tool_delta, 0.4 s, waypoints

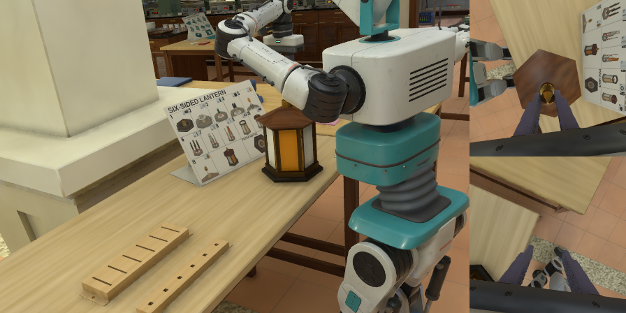R 457 529 1592, 0 100 0, 95 0 -32, 62. L 127 376 1455, 0 100 0, -72 0 70, 29. Base. Camera 1502, -4 38 92, 99 11 0

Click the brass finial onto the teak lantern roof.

R500500500 L500499504500500500489 B500500500
